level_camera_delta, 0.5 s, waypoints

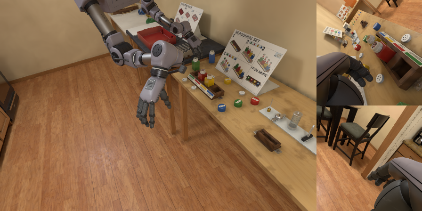R -56 485 519, 8 99 -11, -63 -3 -78, 96, tips 15 -12 123, 26 105 124, 5 106 125, -16 106 122, -40 102 103. L 203 675 1326, 28 96 3, -36 8 93, 68, tips 15 -5 124, 24 -88 125, 5 -88 125, -11 -40 66, -27 -38 59. Base. Camera 809, -8 64 76, 99 13 0

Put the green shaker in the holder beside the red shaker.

R500500500500500500500 L495517527510493500501t500500500i500500500m500500500r500500500l500500500 B500500500
